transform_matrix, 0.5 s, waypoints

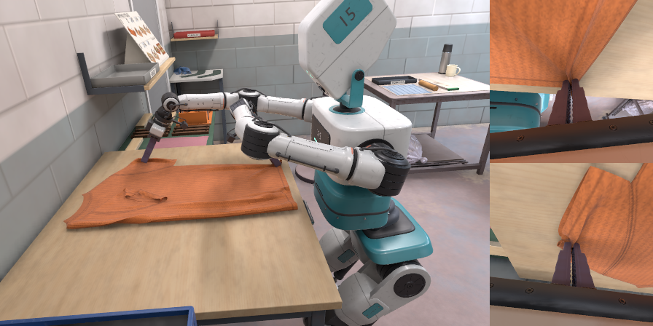R 760 -309 146, 51 0 -86, 0 100 0, 4. L 252 -192 146, -47 -18 -87, 34 -94 1, 5. Base. Camera 407 943 694, -3 -90 -43, -100 6 -5
right matrix: -0.860 0.004 0.510 0.760 0.004 1.000 -0.001 -0.309 -0.510 0.001 -0.860 0.146; gripper: 0.004
left matrix: 0.816 0.343 -0.465 0.252 0.293 -0.939 -0.179 -0.192 -0.498 0.009 -0.867 0.146; gripper: 0.005
base: 0.000 0.000 0.000

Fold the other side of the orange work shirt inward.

right matrix: -0.864 0.004 0.503 0.760 0.002 1.000 -0.004 -0.304 -0.503 -0.002 -0.864 0.139; gripper: 0.006
left matrix: 0.816 0.344 -0.466 0.251 0.298 -0.939 -0.172 -0.187 -0.496 0.001 -0.868 0.142; gripper: 0.006
